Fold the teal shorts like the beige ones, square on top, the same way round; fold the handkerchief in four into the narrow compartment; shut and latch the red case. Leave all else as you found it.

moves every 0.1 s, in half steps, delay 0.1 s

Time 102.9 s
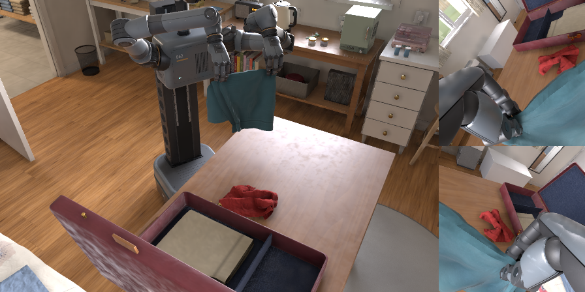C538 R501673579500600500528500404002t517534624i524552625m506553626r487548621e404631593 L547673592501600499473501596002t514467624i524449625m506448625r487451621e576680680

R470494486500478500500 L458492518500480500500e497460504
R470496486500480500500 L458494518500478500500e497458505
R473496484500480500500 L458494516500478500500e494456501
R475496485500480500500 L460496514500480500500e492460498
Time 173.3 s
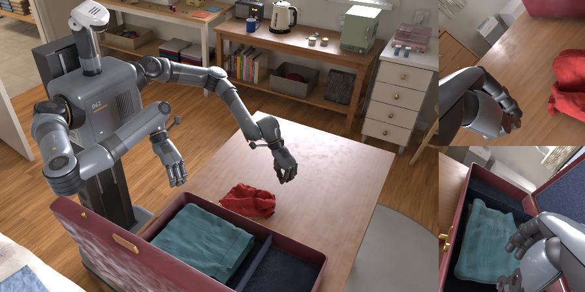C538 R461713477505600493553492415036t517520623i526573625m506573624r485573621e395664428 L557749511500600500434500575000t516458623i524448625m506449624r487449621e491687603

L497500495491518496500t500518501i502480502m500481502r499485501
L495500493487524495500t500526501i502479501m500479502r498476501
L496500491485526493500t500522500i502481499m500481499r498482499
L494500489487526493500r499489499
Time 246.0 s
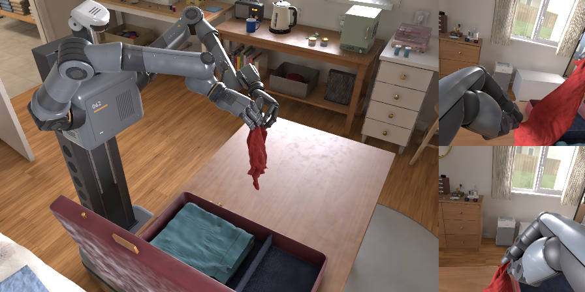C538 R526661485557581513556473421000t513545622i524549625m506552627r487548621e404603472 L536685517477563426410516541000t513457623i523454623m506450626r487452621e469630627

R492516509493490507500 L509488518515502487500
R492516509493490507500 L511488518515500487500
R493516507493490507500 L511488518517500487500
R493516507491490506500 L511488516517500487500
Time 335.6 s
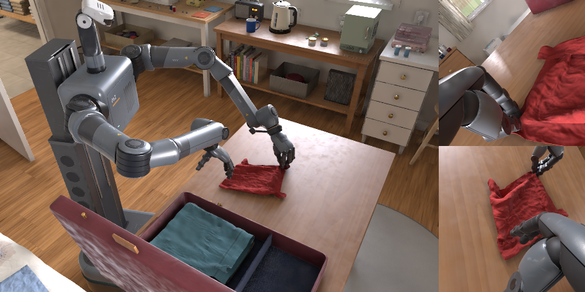C538 R494740519468595498593532520096t517487622i529606623m506607625r482607621e440661442 L563756543510598486444517581000t515461624i524449625m506454624r487453621e481662601

R579502514505504497500
R585504515507504497500
R589510514507504497500
R587514514505504497500
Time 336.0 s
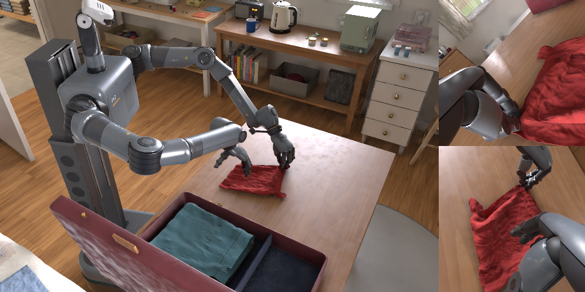C538 R510741521469595502594530519096t517487622i529606623m506607625r482607621e445665448 L563756543510598486444517581000t515461624i524449625m506454624r487453621e481662601

R575518513505506497500
R563522511507506497500
R541532508
R521542506503502496500
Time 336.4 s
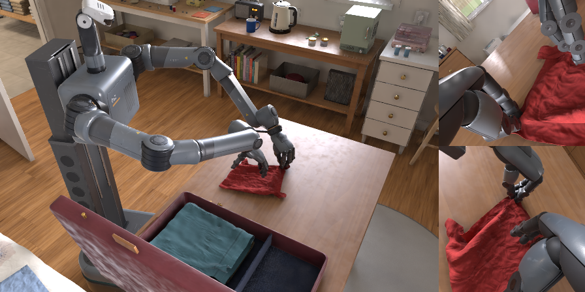C538 R526746524470595507594529517096t517487622i529606623m506607625r482607621e452673460 L563756543510598486444517581000t515461624i524449625m506454624r487453621e481662601

R509546506
R504544503
R500528502
hold
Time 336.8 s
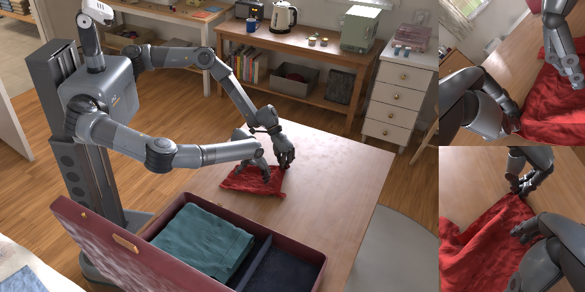C538 R528755525471595508595527516096t517487622i529606623m506607625r482607621e452677463 L563756543510598486444517581000t515461624i524449625m506454624r487453621e481662601

R498500500
hold
hold
hold
R496500497 L502500502
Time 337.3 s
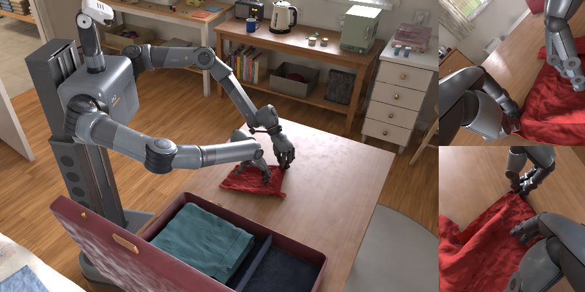C538 R528755525471596508595527516096t517487622i529606623m506607625r482607621e452677463 L563756543510598486444517581000t515461624i524449625m506454624r487453621e481662601

R491500492 L503500505500498500500
R485500485 L505500505e502506513
R481500482 L507498507498498498500
R481500482 L508500510498496498500
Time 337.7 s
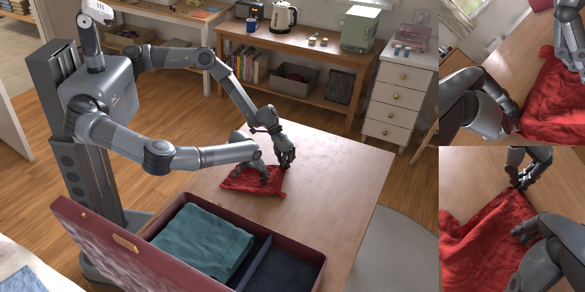C538 R525755522472596508595527516096t517487622i529606623m506607625r482607621e450676459 L564756544511598485443518580000t515461624i524449625m506454624r487453621e481663603

R481500482 L506500509
R482500480 L507498507500496500500e500508510
R482500480 L509498508
R482500480 L508500510498496500500
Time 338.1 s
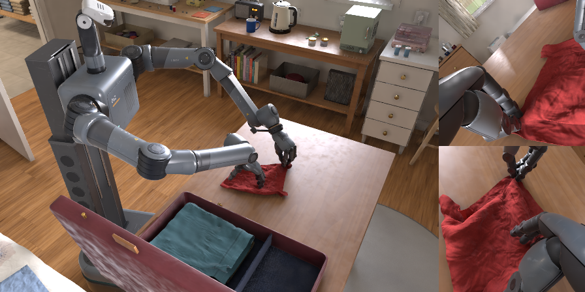C538 R521755519472596508595527516096t517487622i529606623m506607624r482607621e448676455 L565756546511598485441518579000t515461624i524449625m506454624r487453621e481664604

R482500480 L508500510
R479500482 L506502509500496500500
R479500482 L507500507
R481500482 L507500507500496498500
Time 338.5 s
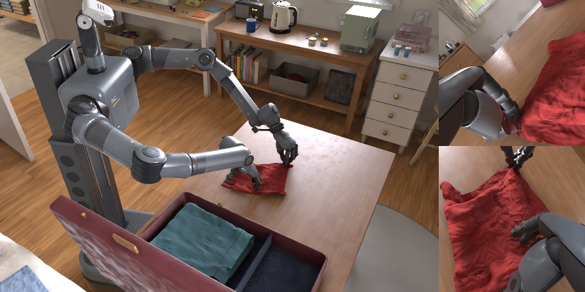C538 R517755514472596508595527516096t517487622i529606623m506607625r482607621e444675449 L567756548512598485439519577000t515460624i524449625m506454624r487453621e481665605

R481502482 L508500510498496498500
R482502480 L508500510
R480502480 L508498510500498500500
R480502480 L507498507500496500500
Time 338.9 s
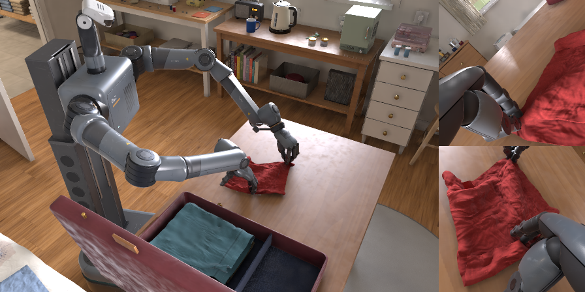C538 R512755510472596508595527516096t517487622i529606623m506608624r482607621e441674444 L569756550513598485437520575000t515460624i524449625m506454624r487453621e481666605

R482502480 L507498507
R481502482 L508500510498496500500
R481502482 L508502510
R485502485m500498500 L507500507
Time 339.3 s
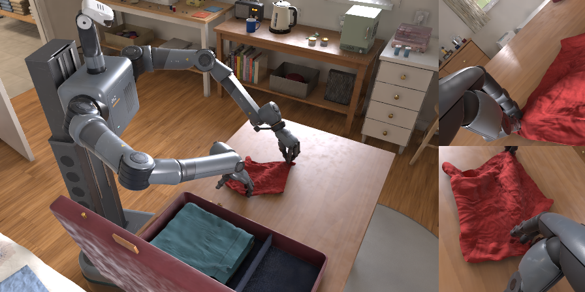C538 R508755506472596508595527516096t517487622i529606623m506609624r482607621e437672440 L571756551513598484435521573000t515460624i524449625m506454624r487453621e481667606

R488502489m500497501 L505500505500498498500
R493502493
Rm500497501
hold
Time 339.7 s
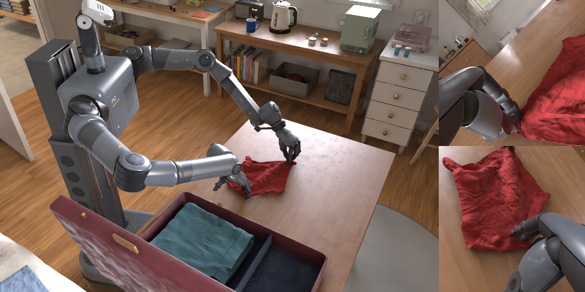C538 R507755504472596508595527517096t517487622i529606623m506608624r482607621e436672439 L571756552514598484435521573000t515460624i524449625m506454624r487453621e481668606

hold
Rm500497501
Rm500496501
hold
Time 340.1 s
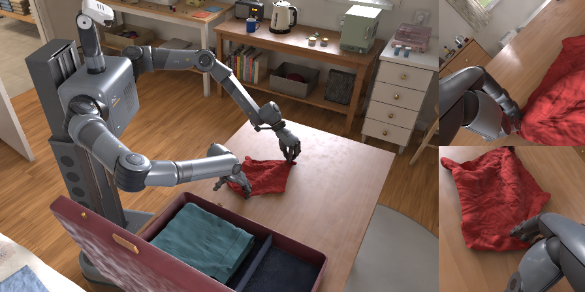C538 R507755504472596508595527517096t517487622i529606623m506607625r482607621e436672439 L571756552514598484435521573000t515460624i524449625m506454624r487453621e481668606

hold
hold
hold
hold
Rm500496501
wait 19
Rm500497500
hold
Rm500497500
hold
hold
Rm500499501
hold
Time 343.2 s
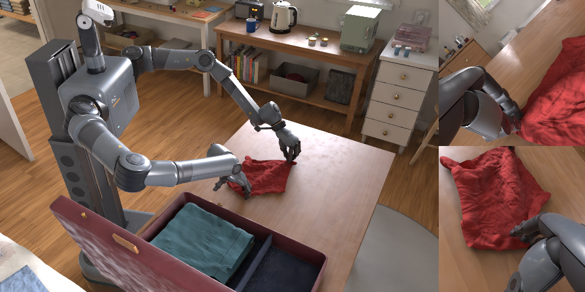C538 R507755504472596508595527516096t517487622i529606623m506606625r482607621e436672439 L571756552514598484435521573000t515460624i524449625m506454624r487453621e481668606

Rm500500501
hold
hold
hold
Rm500501500
hold
hold
Rm500502500
hold
hold
hold
Rm500502499
hold
hold
hold
hold
hold
hold
Rm500501501
hold
hold
hold
hold
Rm500501500
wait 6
Rm500500499
hold
hold
hold
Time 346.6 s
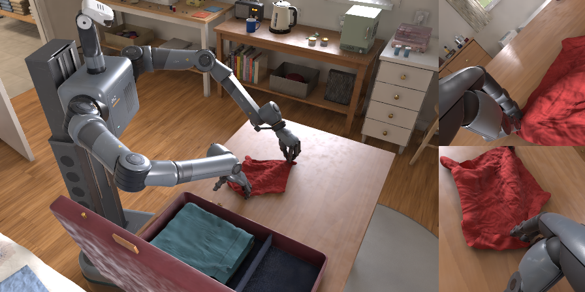C538 R507755504472596508595527516096t517487622i529606623m506607624r482607621e436672439 L571756552514598484435521573000t515460624i524449625m506454624r487453621e481668606

Rm500500501
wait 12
R496502497
R493502494
R488502487
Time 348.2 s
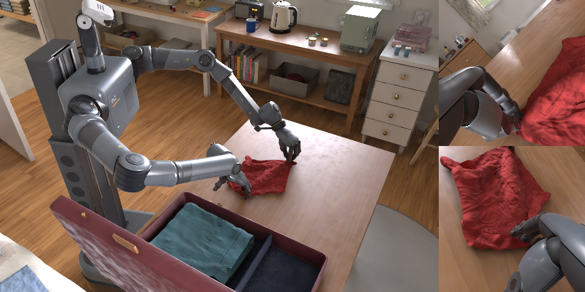C538 R506755504472596508595527517096t517487622i529606623m506608624r482607621e436672438 L571756552514598484435521573000t515460624i524449625m506454624r487453621e481668606

R485502485
R483502482m500498501e490488490
R483502482
R485502483m500496501
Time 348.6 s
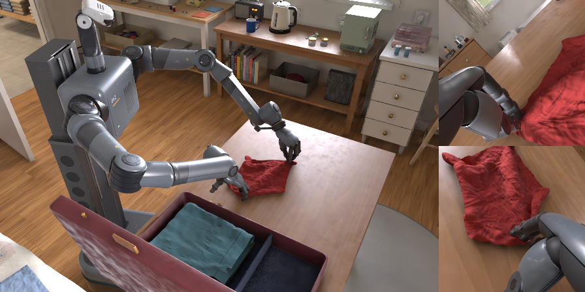C538 R503755501472596508595527517096t517487622i529606623m506609625r482607621e433670436 L571756552514598484435521573000t515460624i524449625m506454624r487453621e481668606

R485502485
R486502487
R490502490m500496500
hold
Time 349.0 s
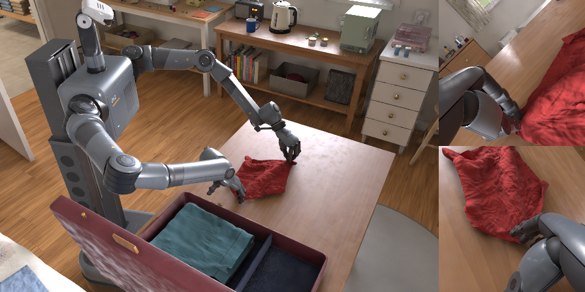C538 R501755498472596508595527517096t517487622i529606623m506608624r482607621e430669434 L571756552514598484435521573000t515460624i524449625m506454624r487453621e481668606

R498502498m500496501
Rm500498501
hold
Rm500500501
R496494497m500501500
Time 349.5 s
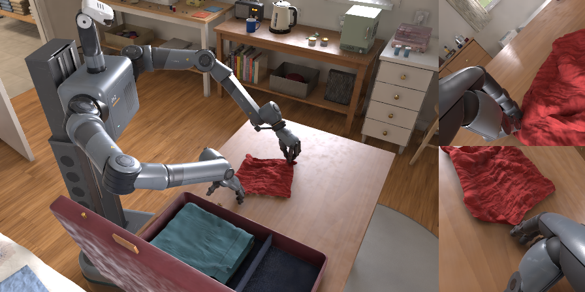C538 R500755498472596508595527516096t517487622i529606623m506605625r482607621e430669434 L571756552514598485435521573000t515460624i524449625m506453624r487453621e481668606

R495480495
R498464498498500500500
R501456506496498499500m500501499
R508458522496498499500
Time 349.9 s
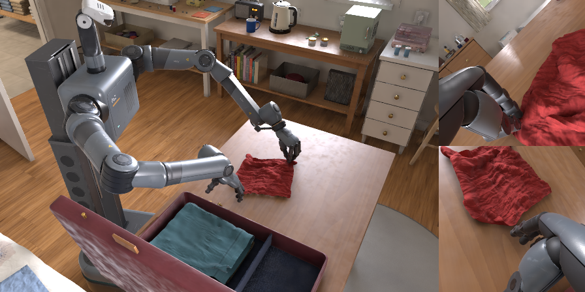C538 R500750498472596507595527516096t517487622i529606623m506606625r482607621e429667432 L571756552514598485435521573000t515460624i524449625m506453624r487453621e481668606

R521466547494498499500m500501500
R528478563492498500500
R528490565494498501500
R522500562496498499500
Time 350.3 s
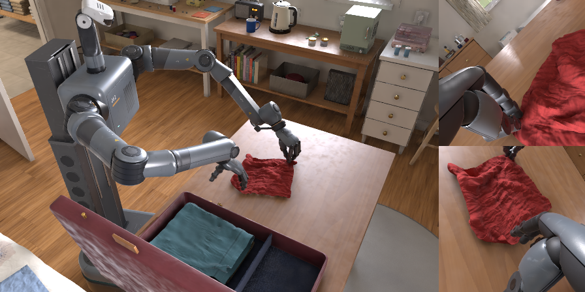C538 R504744508471596502595528516096t517487622i529606623m506607625r482607621e436664438 L571756552514598485435521573000t515460624i524449625m506453624r487453621e481668606

R518502563496500497500
R513504558496500497500 L498498500
R509504547
R506504530
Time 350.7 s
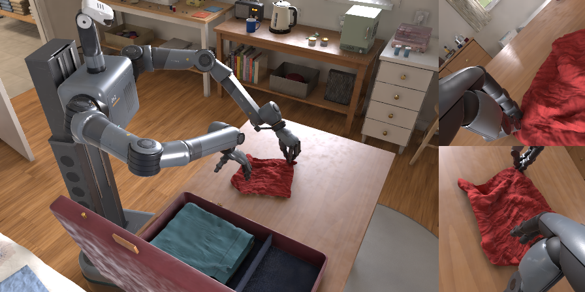C538 R508745521472596499595527516096t517487622i529606623m506607625r482607621e446666449 L571756552514598485435521573000t515460624i524449625m506453624r487453621e481667606

R504502513
R500500502500500500500
hold
hold
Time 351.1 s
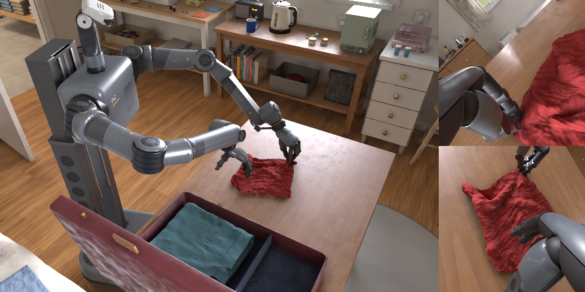C538 R509745523472596499595527516096t517487622i529606623m506607625r482607621e447666451 L571756552514598485435521573000t515460624i524449625m506453624r487453621e481667606

R500500500
hold
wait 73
R505502507500504500500
R511504516502510500500
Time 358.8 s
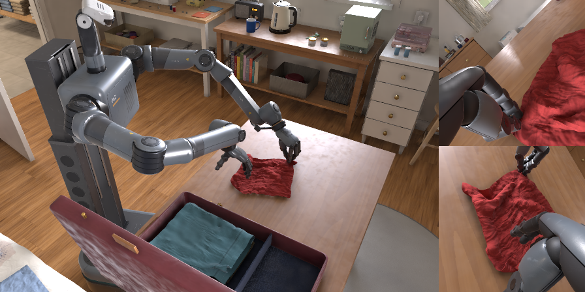C538 R509745523472596500595527515096t517487622i529606623m506607625r482607621e447667451 L571756552514598485435521573000t515460624i524449625m506453624r487453621e481667606

R515508526504518501500
R515514527506524499500
R512520523506524499500
R509522516506524501500
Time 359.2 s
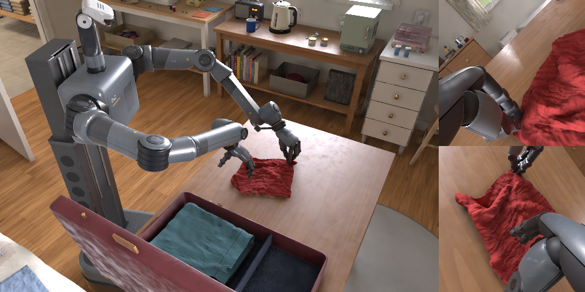C538 R512748529473596508596527501096t517487622i529606623m506607625r482607621e450669456 L571756552514598485435521573000t515460624i524449625m506453624r487453621e481667606

R504524509504520501500
R501528504502514498500
R498528500
R496522497
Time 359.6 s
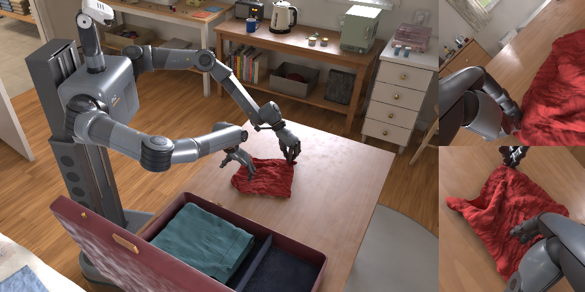C538 R513754530474596513596527491096t517487622i529606623m506607625r482607621e451672458 L571756552514598485435521573000t515460624i524449625m506453624r487453621e481667606

R496512497500500500500
hold
hold
hold
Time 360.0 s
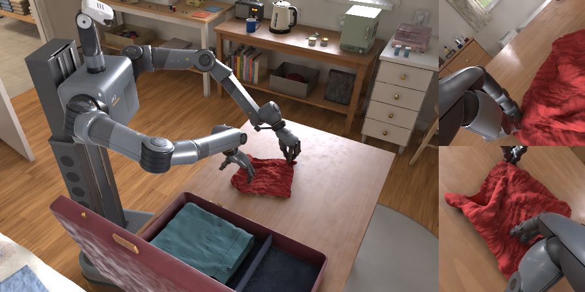C538 R513755530474596513596527491096t517487622i529606623m506608625r482607621e451672458 L571756552514598484435521573000t515460624i524449625m506453624r487453621e481667606

R495502497m500499500
R487502493
R480500488
R475500483
R473500482
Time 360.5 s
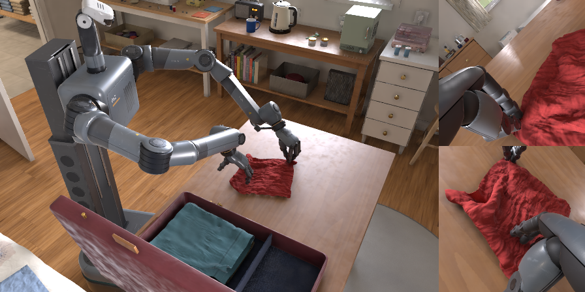C538 R510755528474596513596527491096t517487622i529606623m506607624r482607621e449671454 L571756552514598484435521573000t515460624i524449625m506453624r487453621e481667606

R475500483
R475500485
R473500484
R473500484
